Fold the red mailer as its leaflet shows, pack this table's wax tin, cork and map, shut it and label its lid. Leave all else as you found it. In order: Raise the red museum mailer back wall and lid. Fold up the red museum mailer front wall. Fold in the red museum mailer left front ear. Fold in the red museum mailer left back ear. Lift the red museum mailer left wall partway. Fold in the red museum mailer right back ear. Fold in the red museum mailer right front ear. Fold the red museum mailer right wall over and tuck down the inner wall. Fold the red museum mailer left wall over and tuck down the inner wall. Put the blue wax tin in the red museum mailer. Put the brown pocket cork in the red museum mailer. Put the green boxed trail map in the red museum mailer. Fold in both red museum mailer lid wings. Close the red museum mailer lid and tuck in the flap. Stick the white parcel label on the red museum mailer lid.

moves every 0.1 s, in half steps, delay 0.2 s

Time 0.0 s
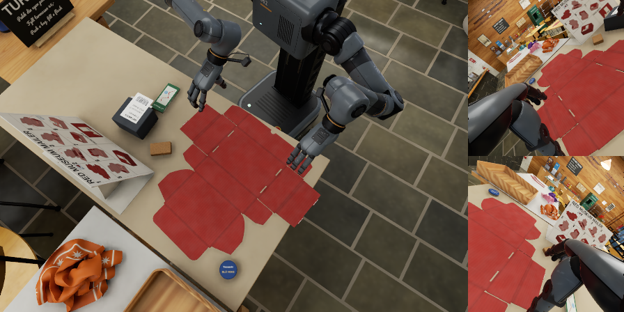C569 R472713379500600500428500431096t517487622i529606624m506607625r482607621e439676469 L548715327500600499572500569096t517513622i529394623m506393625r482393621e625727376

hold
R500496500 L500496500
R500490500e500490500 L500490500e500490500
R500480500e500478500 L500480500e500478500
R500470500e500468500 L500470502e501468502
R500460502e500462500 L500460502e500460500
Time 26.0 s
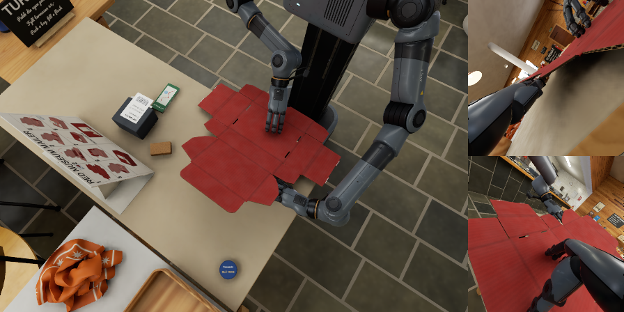C569 R533752377497599487483486402096t517487622i529606623m506609623r482607621e497710486 L526753294440579493566545440028t558397574i533358598m506347602r478356597e618695345

R501526502507498498500 L515468530471530520500i500498497
R501526504502498499500m500496503 L517472533469532517500t502500500
R501528504500498498500 L515478532466534514500i500498497
R500530502500498498500 L511482531462536511500t501500500
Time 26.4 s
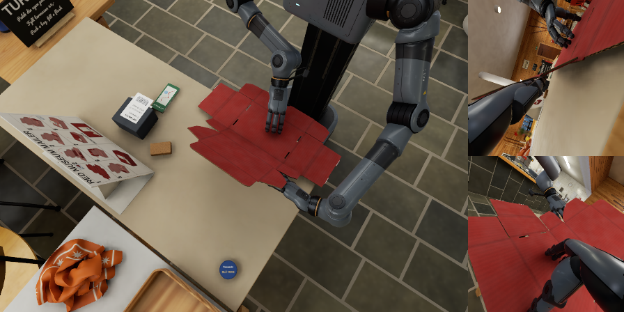C569 R533753377496599484484484403096t517487622i529606623m506608624r482607621e497710488 L527745299428569491545536418028t558397574i533358597m506347602r478356597e623695347

R500530502500500498500m500496502 L509480529459536509500i500498498
R500530502500500498500 L508476529457532508500
L511472531456526510500e546490507
R500528502t501502501 L516474535458520512500i500497496
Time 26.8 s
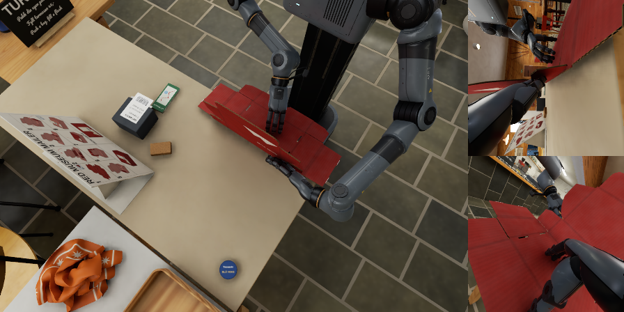C569 R533754377496598478484478404096t516486621i529606623m506608625r482607621e498709490 L528740305422561490523515404027t559397574i533358598m506347602r478356597e629694348

Rm500496501 L522480536460510513500t499500500i501496495
Rt501503501 L528484536461502515500
L531488534463498516500
L528494529470496513500
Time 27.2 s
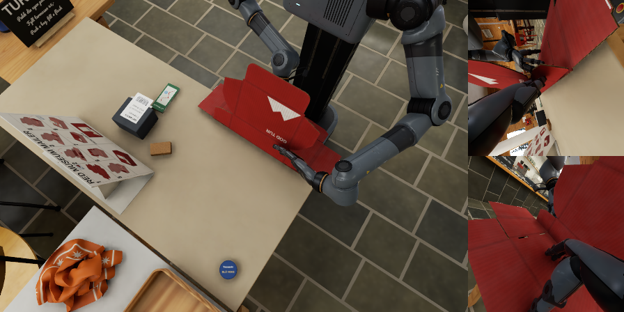C569 R533754377496597477484477404096t516486622i529606623m506608625r482607621e498709490 L531734313415550481513485402027t558397574i533360599m506347602r478356597e642694354

L519500517482498506500t499500500i501495495
Rm500495502 L502506499500500498500i501496495
L480516471528504488500t501500500i501495494
Rt502503501m500494502 L467524451546506480500i501495493
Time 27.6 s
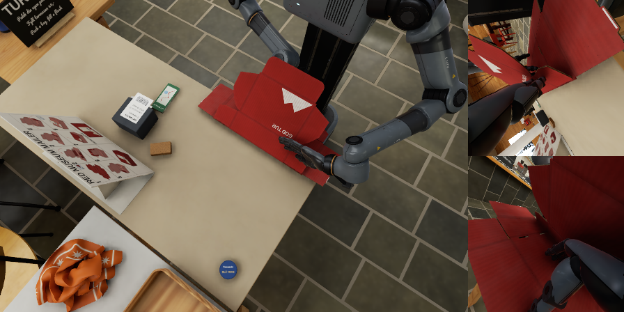C569 R533754377495597478484477404096t516487622i529606623m506609624r482607621e498709490 L536731318412539471517469407027t557397574i533358598m506347602r478356597e650693360

L469526449545500482500
L479528460538494487500
Rt502504501m500494502 L487528470534490488500i500498497
Rt502505501 L491526471531488489500
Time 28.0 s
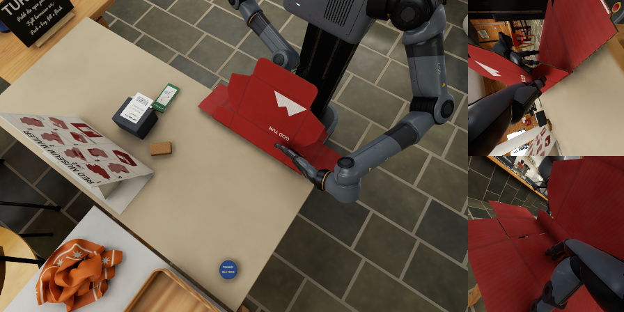C569 R533754377496597478484478404096t517486621i529606623m506608624r482607621e498709490 L530737309418556487515499401029t558397574i534355594m506347602r478356597e634694349

L492524471531482491500i500499498
Rt502506502 L494520474530478493500i500499498
Rm500492503 L495518476530474495500i500499497
Rt502506502 L495518476530474495500i500499498
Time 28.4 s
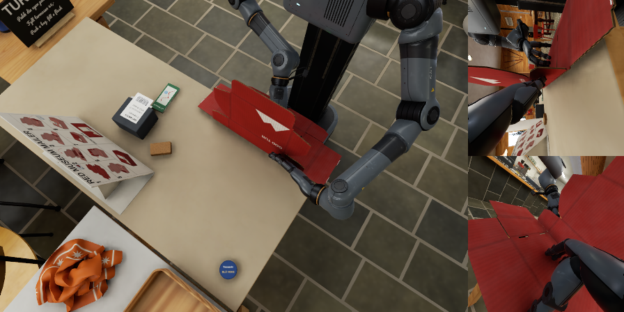C569 R533754377496597478485478404096t517487621i529606623m506609624r482607621e498709490 L529742304423564492527521406029t558397574i533356595m506347602r478356597e626694347

Rt502507502 L493520476527476492500i500499498
Rt502508502 L490520473523476489500e487496493
Rm500491502 L490520475523478489500i500499498
Rt502507501 L492520473521480491500i500499498
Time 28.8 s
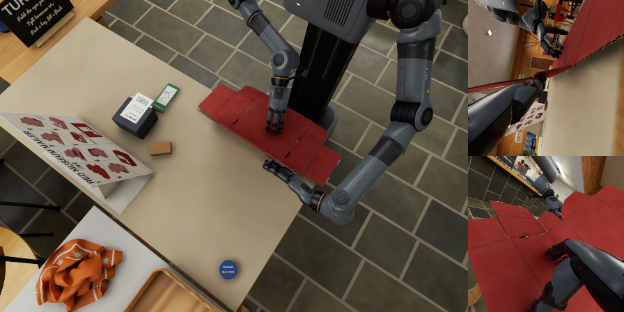C569 R533754377496597478485478404096t517487621i529606623m506608625r482607621e498709490 L528745300428569492543536417028t558397574i533357597m506347602r478356597e623695346

Rt502506501 L497532468512488495500i500499498
Rt502504500m500490502 L513536462506494493500
Rt501503501 L553522468518490484500
R498520500509498496500t501504501 L589502474533484475500
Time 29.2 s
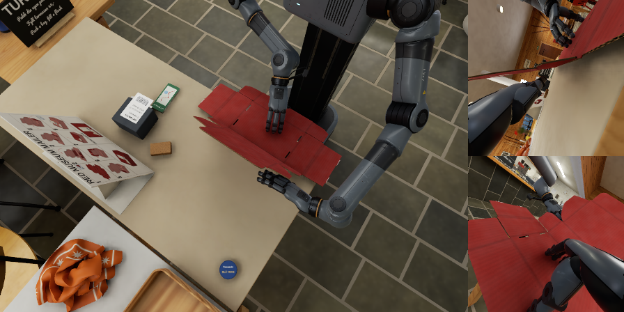C569 R533754377496597478485478404096t518489622i529606623m506609624r482607621e498709490 L527750294433573492555543428027t558397574i533359599m506347602r478356597e617694344

R495502497515496496500m500490502 L606492478538482470500
R489484493521492497500 L606488478539480468500e558470489
R487468493521488497500m500491502 L604484480539480468500
R489460493519488496500t499503501m500501500 L593482483536482472500
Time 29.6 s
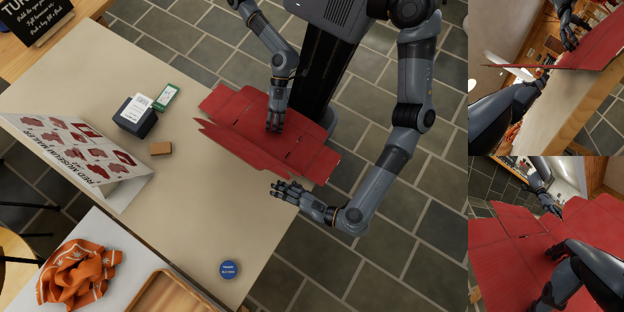C569 R532752376497599486487486402096t519490622i529606623m506601626r482607621e495709487 L550751289450587506573545449027t558397574i533359599m506347602r478356597e628689343

R495474497t499499500m500507499 L553488492523490483500
R500490500t499496500m500508498
Rt499495499
hold
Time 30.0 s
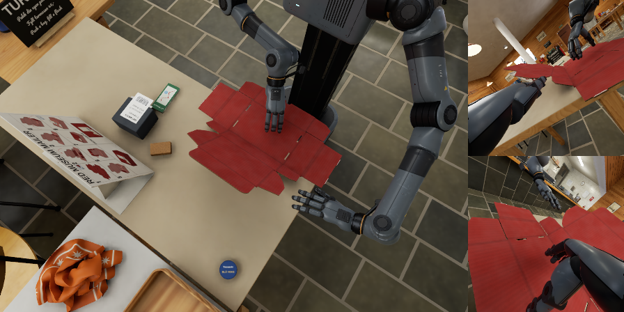C569 R531747376499600495493495400096t518491623i529606623m506605625r482607621e490708482 L563748287461591517583542463027t558397574i533359599m506347602r478356597e633685341

L500500500
hold
hold
hold
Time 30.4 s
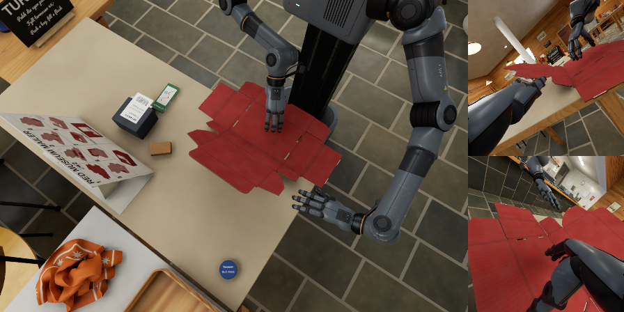C569 R531747376499600494492494400096t517487622i529606623m506607624r482607621e490708482 L563748287461591517583542463027t558397574i533359599m506347602r478356597e633685341

hold
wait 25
R500496500 L500498500
R500486500e493482496 L500486500e500484498
R500470500e493466496 L500468500e500466498
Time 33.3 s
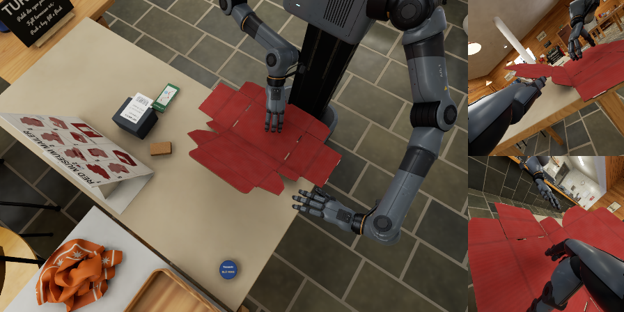C569 R531746376500600495492495400096t517487622i529606623m506607624r482607621e490708482 L562748287461591517583542463027t558397574i533359599m506347602r478356597e633685341

R500460500e498458500 L500458500e500458500
R500460502e502458500 L500460502e498460500
R500470500e500466500 L500470502e498468500
R500486500e500484500
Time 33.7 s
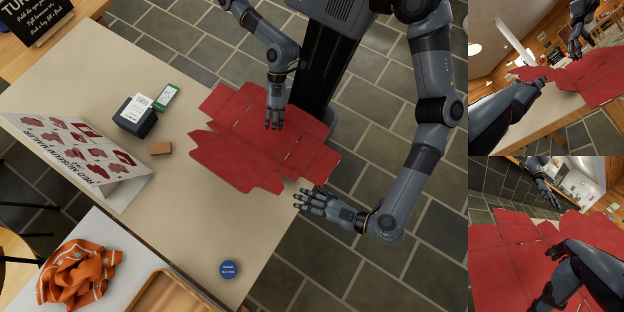C569 R531739376500600494492494400096t517487622i529606623m506607624r482607621e490700481 L563740287461591517583542463027t558397574i533359599m506347602r478356597e633677341

Re500498500
hold
hold
hold
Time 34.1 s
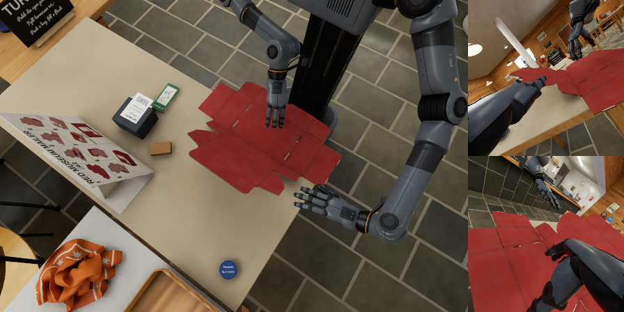C569 R531737376500600495492495400096t517487622i529606623m506607624r482607621e490698481 L562739287462591517583542463027t558397574i533359599m506347602r478356597e633675341

hold
hold
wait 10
B496500500
B485500500
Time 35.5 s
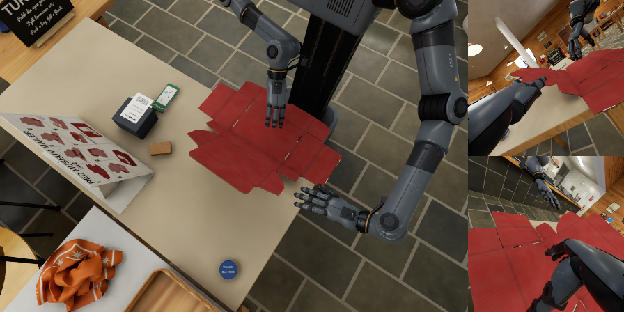C569 R531737376500600495492494400096t517487622i529606623m506607624r482607621e490698481 L562739287462591517583542463027t558397574i533359599m506347602r478356597e633675341

B470500500
B458500500
B454500500
B459500500
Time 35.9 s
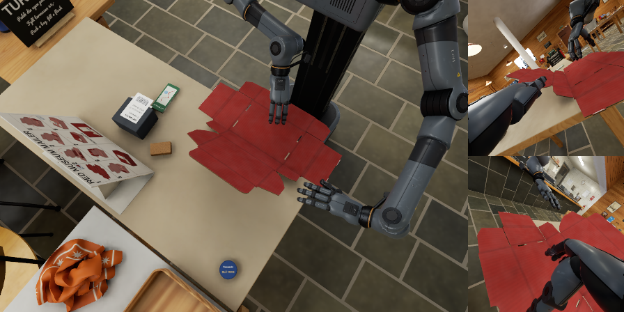C569 R537737384500600495492495400096t517487622i529606623m506607624r482607621e496698490 L569739295462591518583542463027t558397574i533359599m506347602r478356597e639675350

B473500500
hold
hold
hold
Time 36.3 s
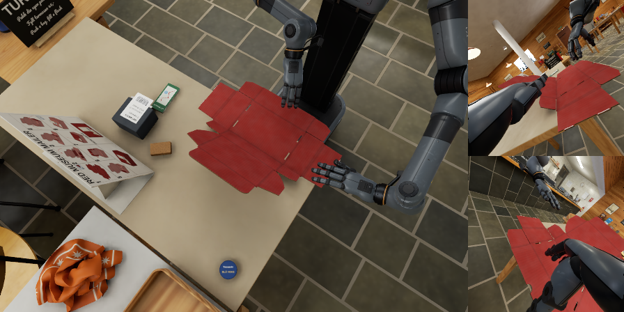C569 R546736396499600494492494400096t517487622i529606623m506607624r482607621e504698500 L578738307461591517583542463027t558397574i533359599m506347602r478356597e647675360

hold
hold
hold
hold
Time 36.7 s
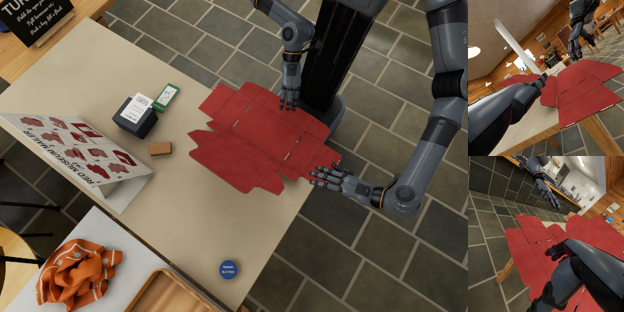C569 R545737394499600494492494400096t517487622i529606623m506607624r482607621e504698500 L577738306461591517583542463027t558397574i533359599m506347602r478356597e646675360

hold
hold
hold
hold
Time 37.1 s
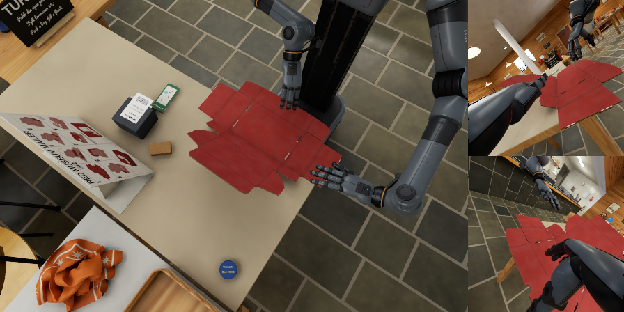C569 R545737394500600495492495400096t517487622i529606623m506607624r482607621e504698500 L576739305462591517583542463027t558397574i533359599m506347602r478356597e647675360

hold
hold
hold
hold
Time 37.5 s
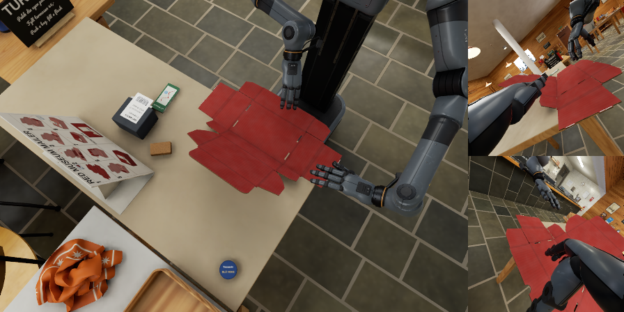C569 R545737394500600494492494400096t517487622i529606623m506607624r482607621e504698500 L576739305461591517583542463027t558397574i533359599m506347602r478356597e647675360

hold
hold
hold
hold
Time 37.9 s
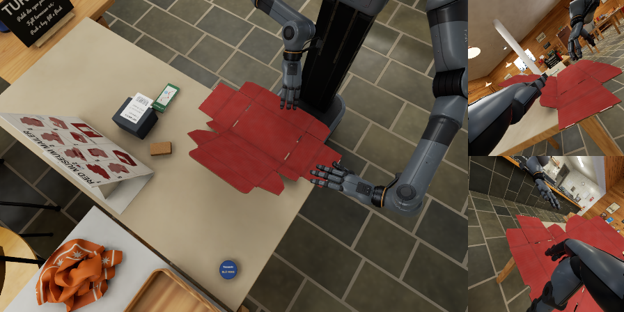C569 R545737394500600494492494400096t517487622i529606623m506607624r482607621e504698500 L576739305461591517583542463027t558397574i533359599m506347602r478356597e647675360

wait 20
R482510473502478500500 L526516535500498500500
R466518446502458500500 L555532571
R458520434502450500500 L568540586500498500500
R457520432502450500500 L566538584500496502500e584498561
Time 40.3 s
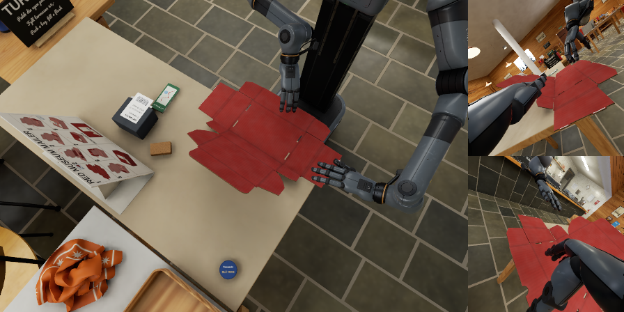C569 R540740387500600496512496401096t517487622i529606623m506607624r482607621e497696494 L584743315462591517583542464027t558397574i533359599m506347602r478356597e655677365

R457520430502450500500 L566538586
R458520428504450501500 L564534585502498500500
R461520425504450501500 L561528589502498500500
R463518423502450500500 L560522593500498500500e563476563
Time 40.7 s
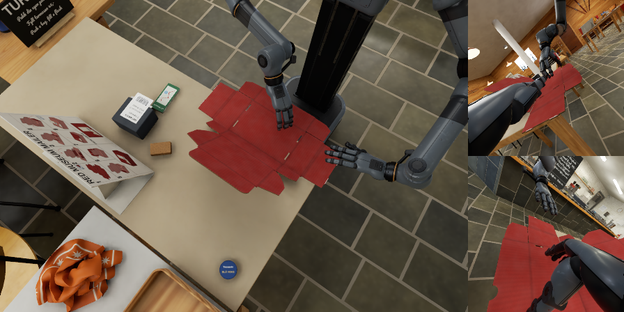C569 R533744374500600498544498410096t517487622i529606623m506607624r482607621e483685476 L596750331461591516584542465027t558397574i533359599m506347602r478356597e672676379

R463518421502452500500 L557518596500498500500e559470564
R466518426502456500500 L555516598502496500500e552470564
R482522455500472498500 L553520595e542474564
R497528487 L550528590e532482557
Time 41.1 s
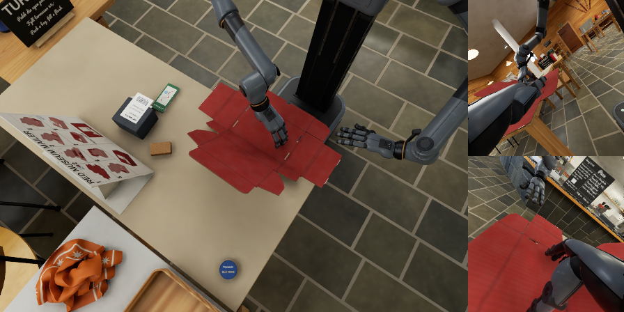C569 R525748357499600500572501431096t517487622i529606623m506607624r482607621e481672453 L608755352461591515585542467027t558397574i533359599m506347602r478356597e685670393

R501528502500498500500 L536556574500500500500e507512541
R499524504 L516584551e482542524
R500524502m500500501 L491598529e461562507
R500522502 L468594513e452566495
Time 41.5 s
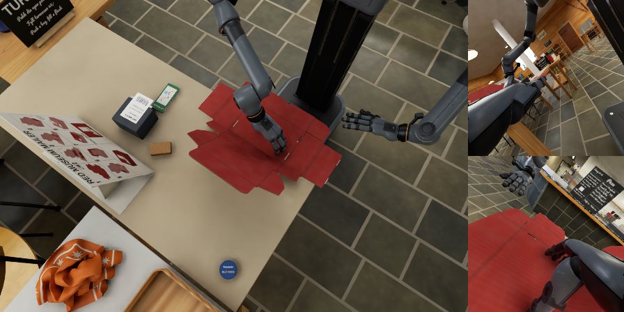C569 R524751355501600498575498434096t517487622i529606623m506608623r482607621e483673450 L616769369460591514585542468027t558397574i533359599m506347602r478356597e687672402

L435566499
Rm500500502 L409530493
L405506510
L416494533
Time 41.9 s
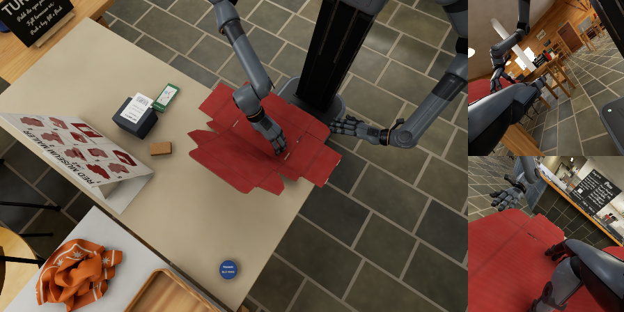C569 R524752355502600497576497435096t517487621i529606623m506607623r482607621e483674450 L604781369460590515585543468027t558397574i533359599m506347602r478356597e677685400

Rt499501500m500500502 L423490545e497506503
L425490546
L423490545
Rm500501502 L428484542
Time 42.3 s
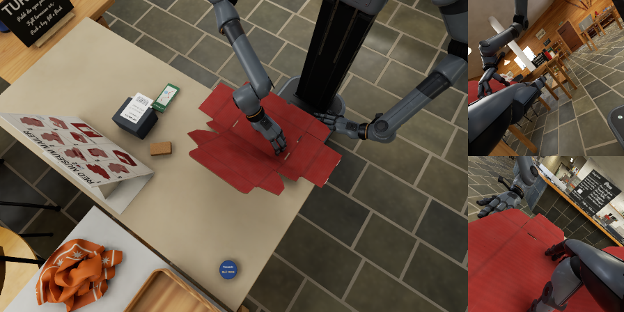C569 R524751355502600497576497435096t517487621i529606623m506607624r482607621e483674450 L584779380461591515585542468027t558397574i533359599m506347602r478356597e675687401

Rt499502500 L460460531
Rt500503500 L494436517r500500501
Rt500503501 L502430500e536456486
Rt500505501 L491434486r500499499
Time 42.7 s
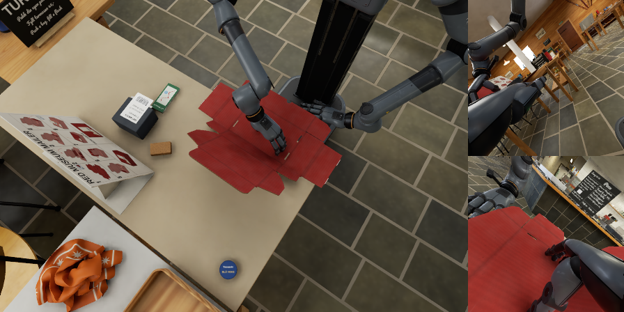C569 R524751355502600497576496435096t517487621i529606623m506607625r482607621e483674451 L577771386461591515585542468027t558397574i533359599m506347602r478357598e677684401

Rt500506502 L480442471
Rt500507502 L474450463r500498498
L468462453r500498498
Rt500505501 L465474448r500496495
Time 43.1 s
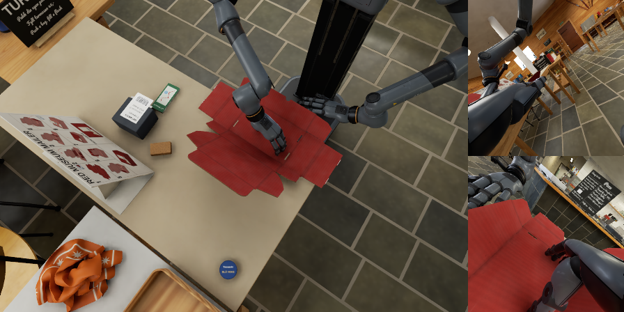C569 R524751355502600497576497435096t517488622i529606623m506608625r482607621e483673450 L574759382461591515585542468027t558397574i533359599m506347602r478359601e680679395

Rm500499501 L464488446r499494492
Rt500503500m500498501 L464502446r499493491
L467514451r499494491
Rt500501500 L471520456r499494491
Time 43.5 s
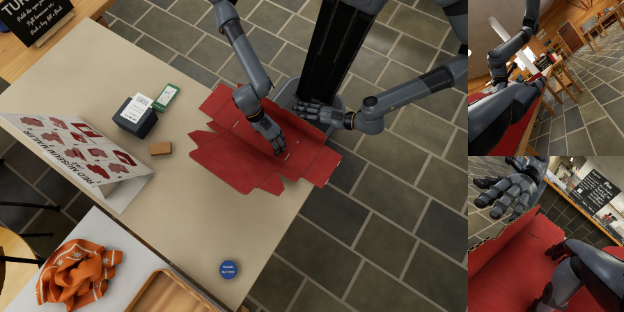C569 R524751355501600497575497434096t517490622i529606623m506609625r482607621e483673450 L567755372461591515585542467027t558397574i533359599m506347602r479359602e675681390

Rm500497501 L481518469r499495492
Rt501502500 Lr499496492
Rm500497502 L512496511
Rm500496502 L530484536r500499496e540472514
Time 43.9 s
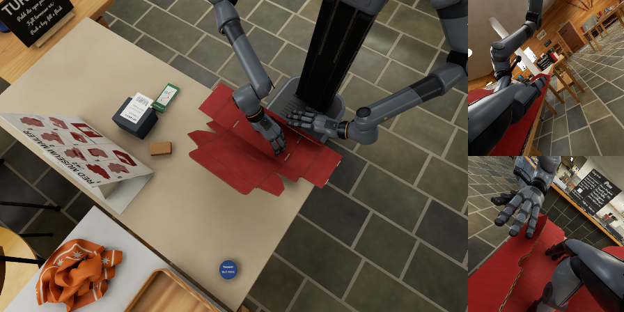C569 R524751355501600497575497434096t517490621i529606623m506608624r482607621e483674450 L563758367460591515584543467027t558397574i533359599m506347602r478354596e670685387

Rt501502501 L541490551r500498495
L544506556r500500498
Rm500495502 L544528556r500500499
L544542550r500501503
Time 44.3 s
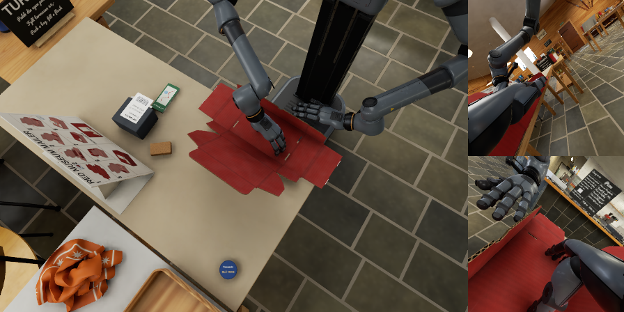C569 R524751355501600497575497434096t517489622i529606623m506608624r482607621e483674450 L571756377460591514585542468027t558397574i533359599m506347602r478353590e679679393

L560526525501494494500r500502505
Rm500495502 L577498496498486489500r500502505
L584484477497482489500r500502504e547434518
L580480468498482489500r500502503
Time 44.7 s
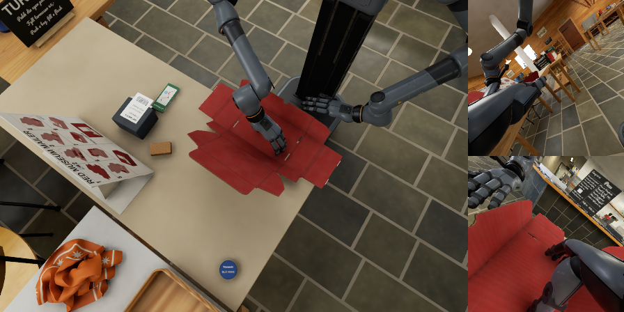C569 R524751355501600497576497435096t517489622i529606623m506608624r482607621e483674450 L584760383463592512588539472027t558397574i533359599m506347602r478354594e686674400

L575478461499484487500r500501502
L570476457499484487500
Rm500495502 L568476455498482489500
L564478458498484489500e520448511
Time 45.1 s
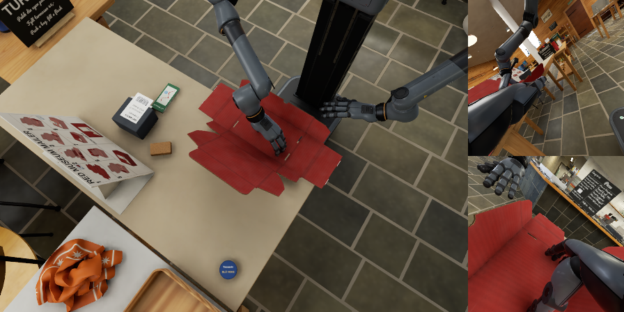C569 R524751355501600497575497434096t517490622i529606623m506608624r482607621e483674450 L601755376470595506594531483027t558397574i533359599m506347602r478356597e694660403

L540488472498490493500e512464503
Rm500494502 L513498489e502488499
L501502496500500498500e500498498
hold
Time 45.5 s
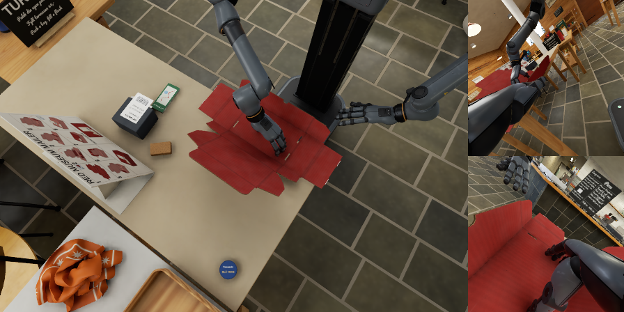C569 R524751355501600497575497434096t517490622i529606623m506608624r482607621e483674450 L610751370474596502596527490027t558397574i533359599m506347602r478356597e696653405

hold
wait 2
Rm500494502 L497502495
L497504495
hold
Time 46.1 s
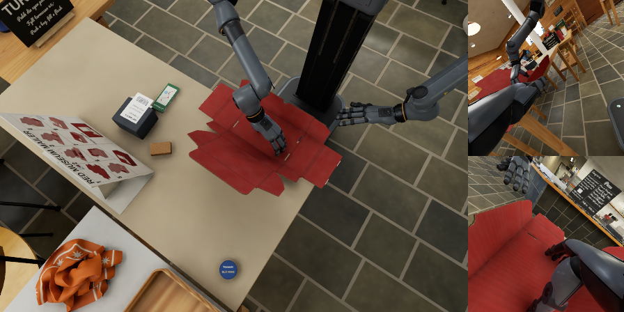C569 R524751355501600497575497434096t517490622i529606623m506608624r482607621e483674450 L610752370474597503596526490027t558397574i533359599m506347602r478356597e696653405

hold
hold
Rm500493502
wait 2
Lt503502501i500499499
Lt517516510i499507507m500506506r500502502
Lt522544528i498520517m500518515r501510510
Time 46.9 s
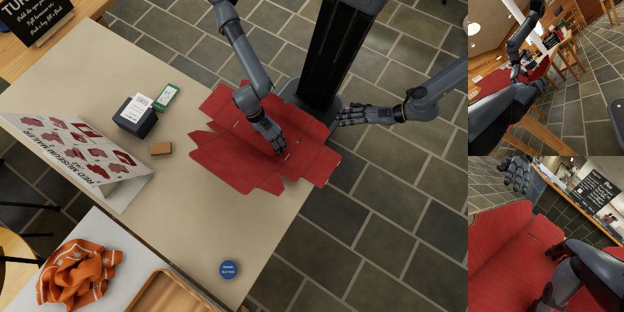C569 R524751354501600497575497434096t517490622i529606623m506607624r482607621e483674450 L610752370474597503596526490027t559397574i533359599m506347602r478356597e696653405

Lt503572543i497530522m500530518r502516514
Lt462589541i497523515m500532515r503532520
Rm500493502 Lt440577523i498516508m500524509
Lt455547506i499508503m500516504r502519509
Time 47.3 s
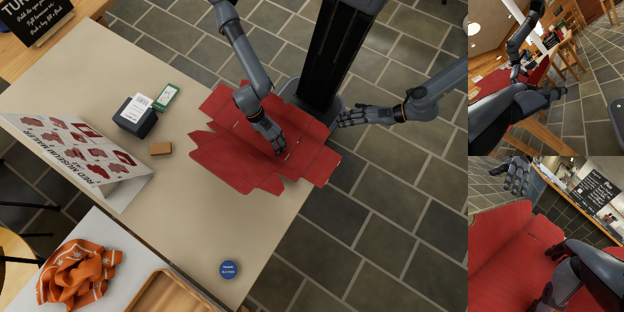C569 R524751354501600497575497434096t517490622i529606623m506607624r482607621e483674450 L610752370474597503596526490066t568464616i530386620m506376620r480373612e696653405

Lt474523497m500509502r501508503
Lt489509498
hold
hold
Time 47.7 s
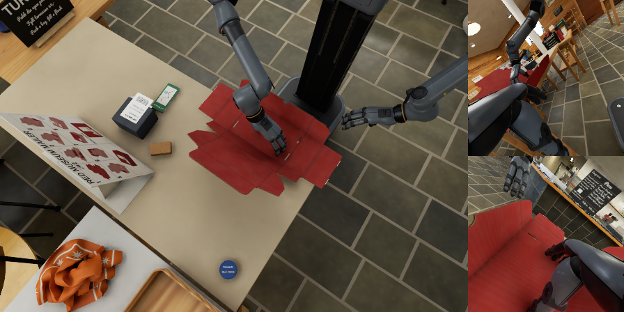C569 R524751354501600497575497434096t517490622i529606623m506607624r482607621e483674450 L610752370474597503596526490096t518512622i529394623m506392625r482393621e696653405

hold
Rm500492502
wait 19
Le500512516
Le499528539
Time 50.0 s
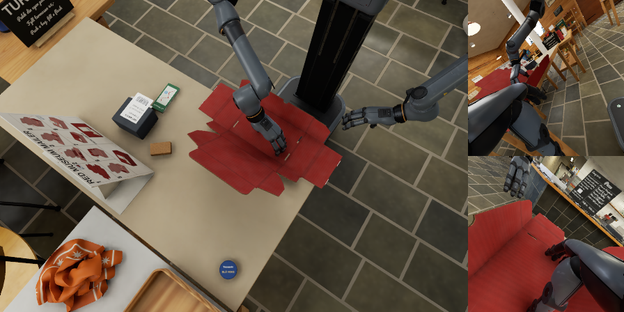C569 R524751354501600497575497434096t517490622i529606623m506607624r482607621e483674450 L610752370474597503596526490096t517513622i529394623m506393625r482393621e696653405

Rm500493503 Le496540552
Le491544555
L497500497e486546556
Le480548557
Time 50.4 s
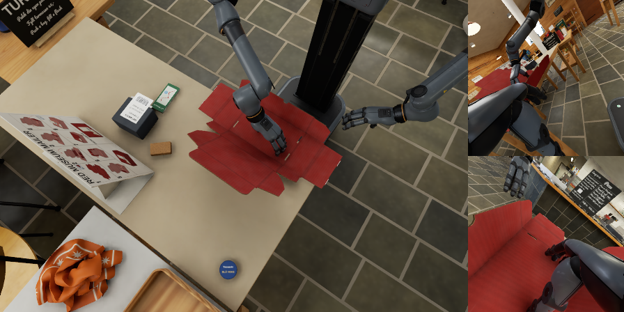C569 R524751354501600497575497434096t517490622i529606623m506607625r482607621e483674450 L610752370474597503596526490096t517513622i529394623m506393625r482393621e695661415

Le477546552
hold
Rm500493502
hold
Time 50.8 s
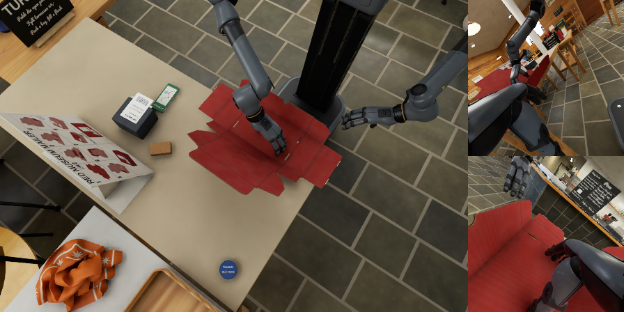C569 R524751355502600497575497434096t517490622i529606623m506607625r482607621e483674450 L610752370474597502596526490096t517513622i529394623m506393625r482393621e691669425

Rm500493501
hold
hold
hold
Rm500493502
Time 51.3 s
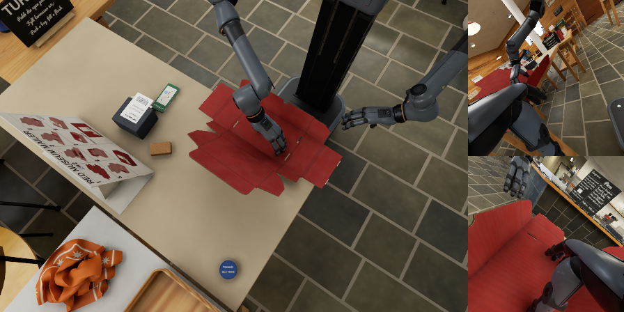C569 R524751354501600497575497434096t517490622i529606623m506607624r482607621e483674450 L610752370474597502596526490096t517513622i529394623m506393625r482393621e692669424

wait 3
R498498508 L482494479513480505500t500495502i499511502m500506500r501506500
R496478509t500511503i500497501m500493501r500497500 L467488459525462508500t500490502i498517502m500512500r501511500
R487478511t499511502i499492501m500492500r501492500 L460486453529454509500t500489501i498516501m500511500r501512500
R475488517t499508501i499489501m500491499r501488500 L463486458531454509500t500488501i499510500m500512500r501512500
R470496522i499494500m500497499r501489500 L466488463531454509500t500492500m500511500r501511500
